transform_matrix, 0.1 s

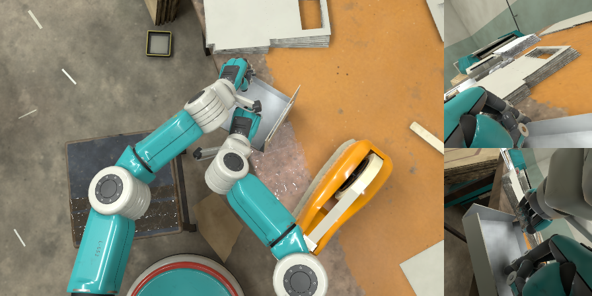R 528 78 9, 35 -16 -92, 91 30 30, 0, tips 14 29 54, 11 31 82, 4 29 49, -6 26 44, -15 26 39. L 613 105 12, 35 -41 -84, -91 -37 -20, 0, tips 14 -30 53, 11 -33 82, 4 -29 49, -7 -27 44, -15 -25 39. Camera 338 50 829, 14 6 -99, 43 -90 1
right matrix: -0.228 0.907 0.354 0.528 0.942 0.298 -0.156 0.078 -0.247 0.298 -0.922 0.009; gripper: 0.000; thumb: 0.014 0.029 0.054; index: 0.011 0.031 0.082; middle: 0.004 0.029 0.049; ring: -0.006 0.026 0.044; little: -0.015 0.026 0.039
left matrix: 0.229 -0.908 0.351 0.613 -0.835 -0.369 -0.408 0.105 0.500 -0.200 -0.843 0.012; gripper: 0.000; thumb: 0.014 -0.030 0.053; index: 0.011 -0.033 0.082; middle: 0.004 -0.029 0.049; ring: -0.007 -0.027 0.044; little: -0.015 -0.025 0.039

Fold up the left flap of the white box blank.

right matrix: -0.227 0.909 0.350 0.528 0.943 0.295 -0.156 0.077 -0.245 0.294 -0.924 0.006; thumb: 0.015 0.030 0.054; index: 0.011 0.030 0.082
left matrix: 0.255 -0.917 0.307 0.607 -0.828 -0.371 -0.421 0.106 0.500 -0.147 -0.854 0.015; index: 0.011 -0.030 0.081; ring: -0.007 -0.026 0.044; little: -0.015 -0.025 0.040
